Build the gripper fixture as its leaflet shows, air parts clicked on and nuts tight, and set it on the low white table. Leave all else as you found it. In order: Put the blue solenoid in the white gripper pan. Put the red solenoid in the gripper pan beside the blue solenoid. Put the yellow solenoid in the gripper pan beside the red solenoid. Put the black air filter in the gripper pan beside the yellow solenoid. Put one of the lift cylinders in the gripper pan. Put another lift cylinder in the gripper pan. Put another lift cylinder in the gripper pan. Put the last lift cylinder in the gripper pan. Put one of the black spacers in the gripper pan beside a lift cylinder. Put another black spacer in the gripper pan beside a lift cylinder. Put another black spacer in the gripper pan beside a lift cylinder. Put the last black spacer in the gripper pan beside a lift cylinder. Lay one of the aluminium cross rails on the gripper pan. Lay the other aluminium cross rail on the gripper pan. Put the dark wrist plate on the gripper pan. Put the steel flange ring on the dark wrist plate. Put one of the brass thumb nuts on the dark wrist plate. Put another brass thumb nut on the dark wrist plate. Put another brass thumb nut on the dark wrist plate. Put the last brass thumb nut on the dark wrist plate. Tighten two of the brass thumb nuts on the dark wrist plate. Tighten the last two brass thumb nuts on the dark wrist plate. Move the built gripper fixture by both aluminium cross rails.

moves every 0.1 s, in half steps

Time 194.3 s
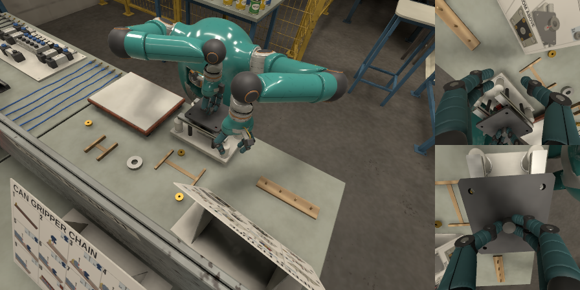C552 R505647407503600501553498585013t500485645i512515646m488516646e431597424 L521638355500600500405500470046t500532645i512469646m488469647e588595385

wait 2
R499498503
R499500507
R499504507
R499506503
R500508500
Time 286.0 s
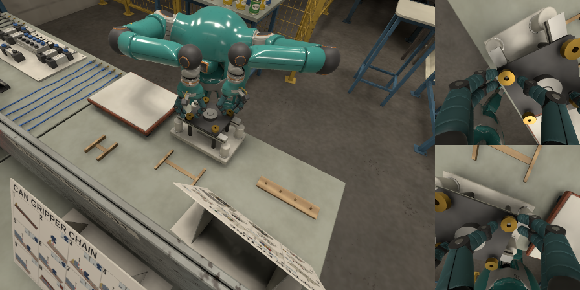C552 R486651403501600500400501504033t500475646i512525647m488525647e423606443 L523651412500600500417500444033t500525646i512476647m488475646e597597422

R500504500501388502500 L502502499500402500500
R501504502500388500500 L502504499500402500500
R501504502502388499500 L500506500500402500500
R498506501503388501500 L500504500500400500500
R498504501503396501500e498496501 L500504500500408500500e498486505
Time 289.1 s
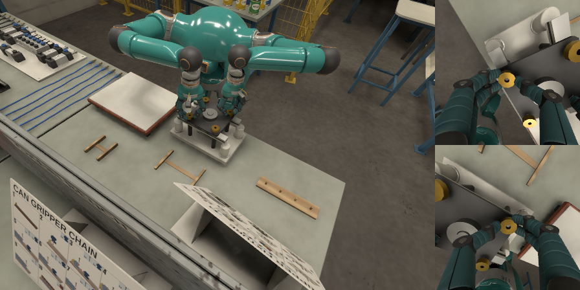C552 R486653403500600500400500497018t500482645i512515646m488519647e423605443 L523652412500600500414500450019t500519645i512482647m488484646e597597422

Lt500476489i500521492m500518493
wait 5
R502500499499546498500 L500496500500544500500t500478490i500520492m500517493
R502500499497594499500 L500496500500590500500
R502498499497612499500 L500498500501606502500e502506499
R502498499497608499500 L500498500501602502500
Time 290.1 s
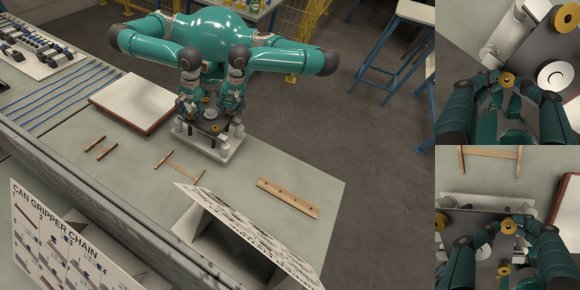C552 R485653403500600500414500551018t500482645i512515646m488519647e423604444 L523652413500600500400500500018t500519645i512481647m488485646e597598421

R502498499499582498500 L498496501500580500500
R503498498499554498500 L500498500500554500500
R503498498499528498500 L499498498498528501500
Lt500479491i500519492m500516493
Lt500480491
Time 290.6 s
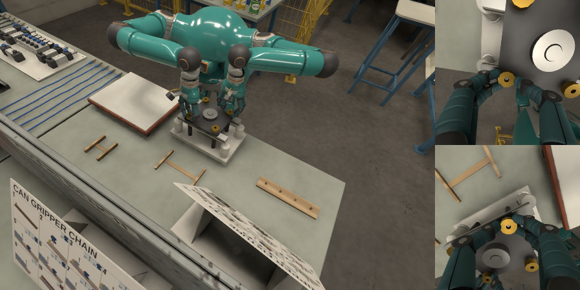C552 R485653403500600500445500584019t500482645i512515647m488519647e423603444 L523652413500600500409500542018t500518645i512481647m488485646e597600421

Lm500515494
R503498498498506501500 L499498498501506502500
R503498498498546501500 L499498498501532502500
R502498499497590499500 L499498498500556500500
R502498499497610499500e498480508 L499498498500558500500
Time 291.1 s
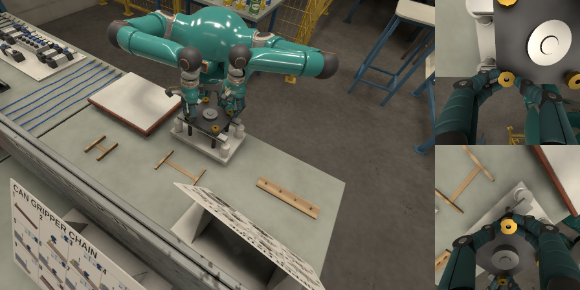C552 R485653403499600500477500597019t500482645i512515647m488519647e423601444 L523652413500600500420500561018t500518645i512481647m488485646e597601420

R502498499497608499500 L499498498500546500500
R503498498497584499500 L497498499498528501500
R503498496497554499500t500521491m500479491
R503498496499526498500
R503498496499508498500
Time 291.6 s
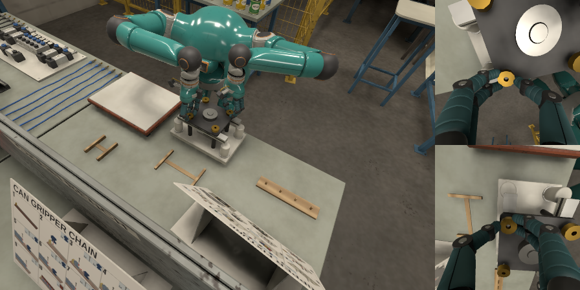C552 R485653403500600500541500591019t500481645i512515647m488519646e423598445 L523652413500600500435500576018t500518645i512481647m488486646e597601420

hold
hold
R501498497498548501500 L496496497t500490496i500511496m500507497
R501498497498596501500 L496494497t500500499i500501500m500501500
R501498497497610499500 L496492497t500501500i500499500m500498500
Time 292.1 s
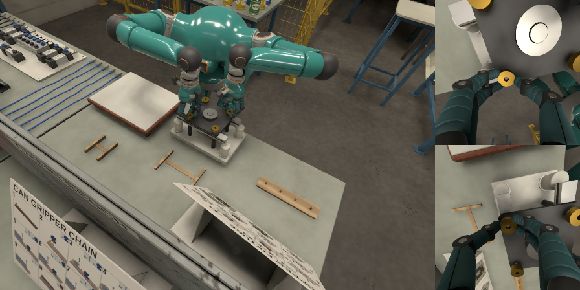C552 R485653404499600501571500571019t500481645i512515646m488518646e423597446 L523652413500600500435500576020t500519645i512480647m488485646e597601420

R499498498496608500500 L496490497t500502500i500498500m500497500
R498498497498584501500 L496492497t500503500i500497499m500497499
R500498496498556501500 L498496497t500505500i500495499m500494499
R498498497498528501500 L499498498i500497500m500493500
Lm500493500
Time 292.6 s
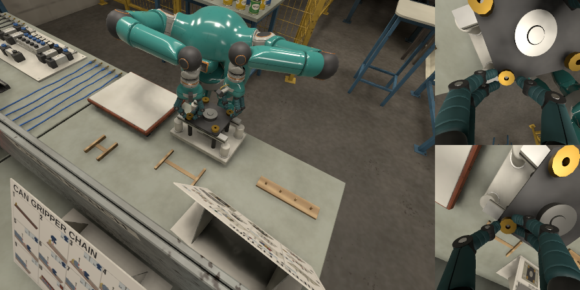C552 R485653404500600500599500513019t500481645i512515646m488518646e424594447 L523650413500600500436500577031t500524645i512475647m488478646e597601420

R497498495500502500500 Lm500497500
Li500501500
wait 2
L499502498
hold
L500502500
L500502500
hold
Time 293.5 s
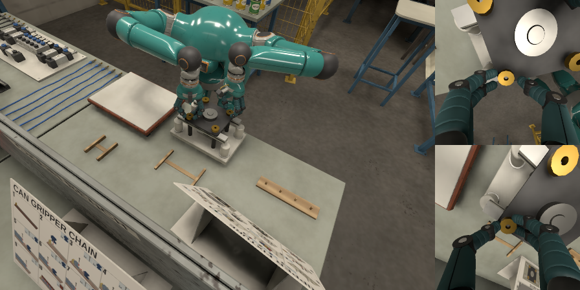C552 R485653404500600501599500512019t500481645i512515646m488518646e424594447 L523651413500600500436500577033t500525645i512475647m488475646e597601420

hold
R498496497t500511496i500492497m500490496
R498494497498498501500t500499500i500499500m500499500
R498492497498490501500t500499500i500502500m500501500
R498492497500474500500t500497500i500503500m500502500
R498492497500446500500t500497500i500503500m500503500
R499496498500420500500t500495500i500506500m500505500
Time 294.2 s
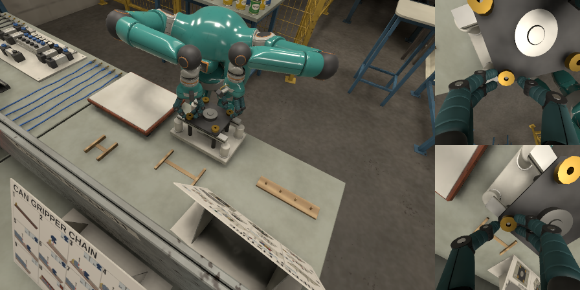C552 R485652403500600500594500533026t500478646i512520647m488521647e423595446 L523651413500600500436500577033t500525645i512475647m488475646e597601420

R502500499502406499500t500497500i500506499m500503500
R502504499503404501500i500506499e500510496
R500504500501406502500i500502500
R502502499500406500500
R502504499502406499500i500499500
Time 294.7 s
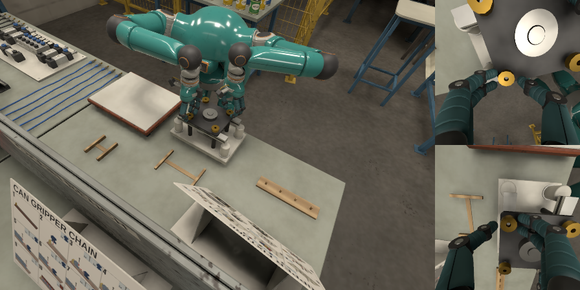C552 R485652403500600499534501594033t500475646i512525647m488524647e423598445 L523651413500600500436500577033t500525645i512475647m488475646e597601420

R500506500502412499500
R500504500500444500500
hold
hold
hold
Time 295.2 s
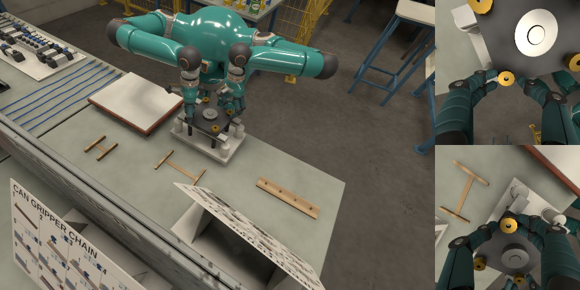C552 R485653403500600499492501600032t500475646i512525647m488524647e423600445 L523651413500600500436500577033t500525645i512475647m488475646e597601420

Rt500505500i500492500m500495500
Ri500490500
Rt500505500i500495500m500495500
Rt500505500i500498500m500498500
Rt500501500
Rt500510496i500490497m500491497
Rt500520491i500482493m500483494
Rt500526487i500478490m500478491
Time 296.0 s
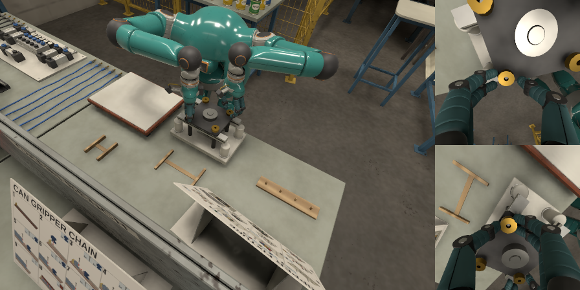C552 R485653403500600499492501600020t500482645i512517647m488519647e423601445 L523651413500600500436500577033t500525645i512475647m488475646e597601420

R500500500500506500500t500524488i500479491m500480492
R500498500500516500500t500522490i500481493m500482493
R500498500500540500500t500520491i500483494m500484494
R500498500500572500500t500518493i500485495m500485495
R500498500498592501500t500520491i500483493m500483494
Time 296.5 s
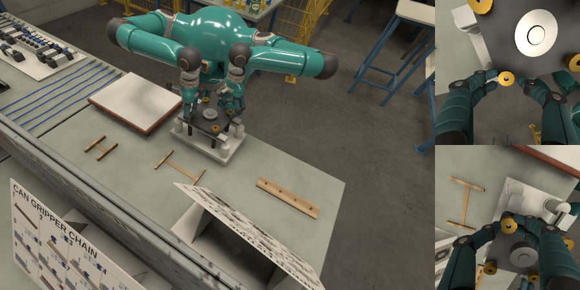C552 R485653403500600500524500597018t500482645i512517646m488518646e423600445 L523651413500600500436500577033t500525645i512475647m488475646e597601420

R500498500498598501500t500523489i500481492m500482493
R500498500498588501500i500480492m500481493
R500498500497566499500
R500498500499540498500i500481492m500482493
R500498500500516500500
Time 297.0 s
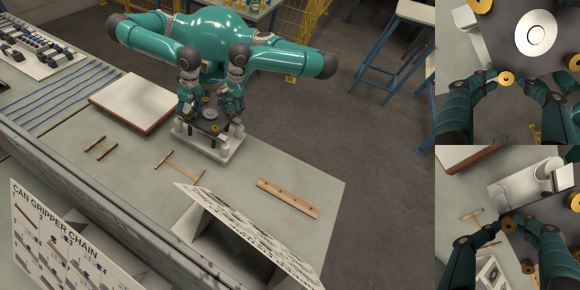C552 R485653404500600500579500561018t500482645i512516646m488518646e423597446 L523651413500600500436500577033t500525645i512475647m488475646e597601420

hold
hold
R502498499500530500500e502488503
R500498500500556500500
R500500500498556501500
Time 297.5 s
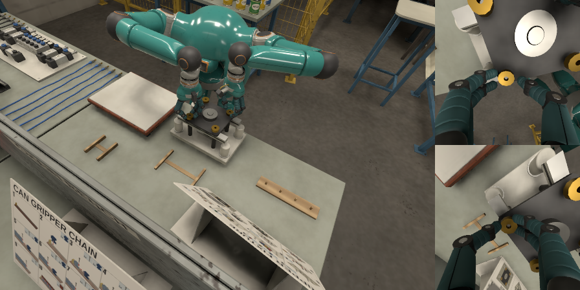C552 R485653404499600501590500543018t500482645i512516646m488518646e423595446 L523650413500600500436500577033t500525645i512475647m488475646e597600420

R502500499497546499500t500522490i500483493
R501498497500528500500
R501498497500512500500
hold
hold
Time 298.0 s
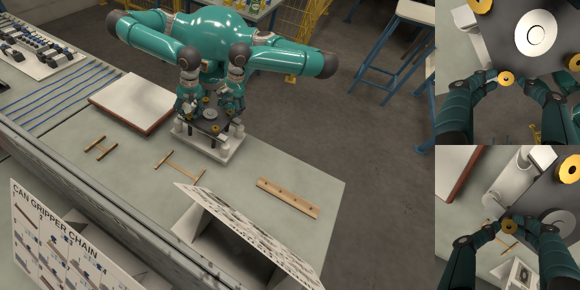C552 R485653404499600500597501524018t500482645i512515646m488519646e423594447 L523651413500600500436500577033t500525645i512475647m488475646e597601420

R500500500500500500500
hold
hold
hold
Rt500519492i500486495m500483494 L497482495500490500500t500503501i500498500m500498501
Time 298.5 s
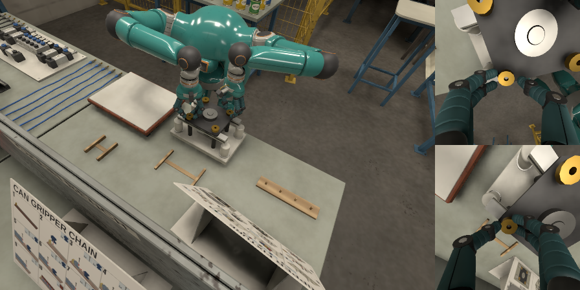C552 R485653404499600500597500525018t500482645i512515646m488519646e423594447 L523650413500600500435500576033t500525645i512475647m488475646e597601420

Rt500508497i500494498m500493498 L491464484500476500500
Rt500499500i500501500m500501500 L478464460500448500500t500503500m500498500
Rt500498500i500502500m500502500 L466474439500424500500t500501500m500499500
Rt500498500i500503500m500503500 L460480428500414500500
Rt500497500i500505500m500503500 L462486427500414500500e449482487
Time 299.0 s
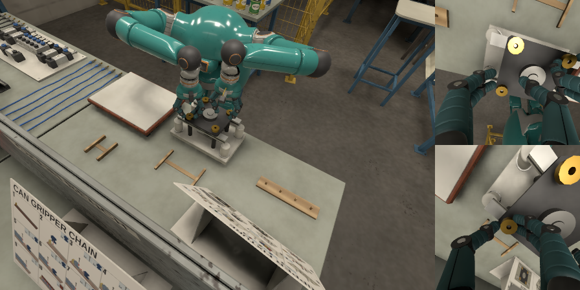C552 R485653404499600500597501524024t500479645i512517646m488522647e423594447 L515642399500600501403500525038t500528646i512473647m488473647e588598417

Rt500492500i500511500m500507500 L468494438500424500500e456484490
R501498497t500494500i500512500m500505500 L472502449497436499500e463494491
R501486497500498500500i500509500m500503500 L481514465497452499500e475504491
R502470499500490500500i500503500 L488522479498468501500
R506458506500470500500i500499500 L495518491498484501500
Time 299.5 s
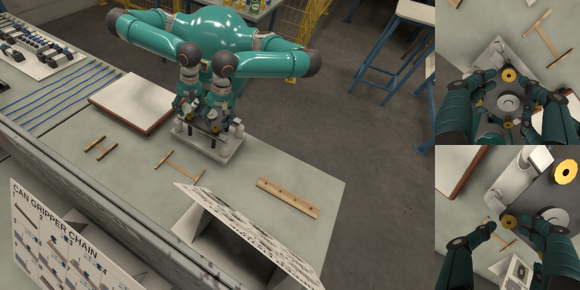C552 R485648404499600500595501530039t500472645i512529646m488527647e424593447 L509645388500600500403500477038t500528646i512473647m488473647e579597415

R510460515500446500500 L499514498
R520462528500426500500 L501506502500500500500
R529470544502416499500
R535482554503410501500 L500500500
R537492555501410502500
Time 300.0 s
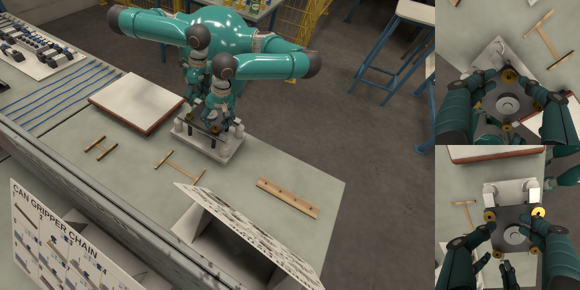C552 R492640414499600500550501587038t500472645i512527646m488527647e425591448 L509646388500600500403500477038t500528646i512473647m488473647e579597414

R536500553501414502500
R534506550503420501500
R528510542502432499500
R520514532502444499500
R513520520502458499500
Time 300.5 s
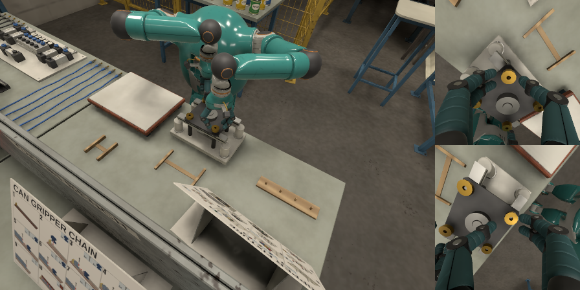C552 R500643426500600499486501599038t500472645i512527646m488527647e428594446 L509646388500600500403500477038t500528646i512473647m488473647e579597414

R508524510502472499500
R503518505500486500500
R501512502
hold
hold
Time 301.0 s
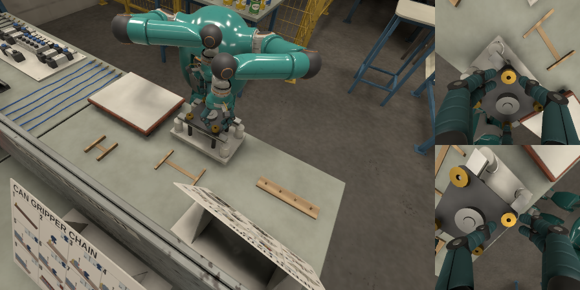C552 R500646427500600499477501597038t500472645i512527646m488527647e428596445 L509646388500600500403500477038t500528646i512473647m488473647e579597414

hold
R498514501t500501500i500499500m500498500 L495508503t500497499i500502499m500502499
R498526501503500501500t500506499i500496499m500495499 L491518505t500493498i500505499m500505499
R497528499t500502500i500499500m500498500 L493524504t500497500i500502500m500502500
R500522500t500506498i500495499m500495498 L500520504t500495499i500505499m500504499
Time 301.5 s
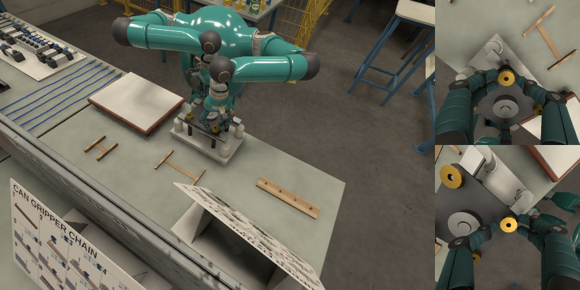C552 R500651427500600500477499597032t500476645i512525646m488524646e428599444 L508650389500600500403500477030t500524645i512476646m488476646e579599414

Rt500499500i500499500m500501500 L510512517t500502501i500499501m500500501
R500502500m500501500 L522504531i500499500
R500500500t500497501i500501501m500502501 L527500533
R498500501 L531498524m500499500
R485500510 L535500510
